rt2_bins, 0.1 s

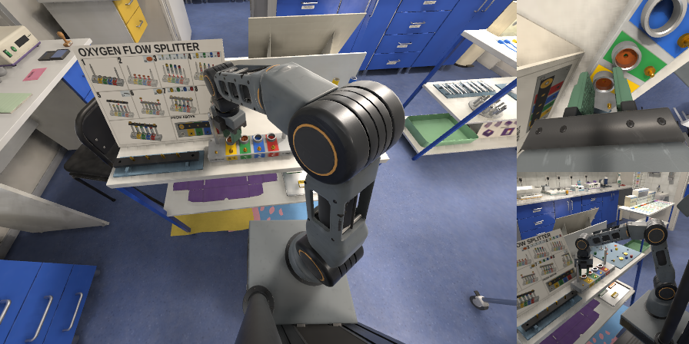R 423 250 59, 0 0 -100, -67 -74 0, 29. Base. Camera 8 166 495, 52 -1 -86, -1 -100 0

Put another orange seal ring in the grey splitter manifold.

0 132 119 138 128 128 136 153 128 128 128
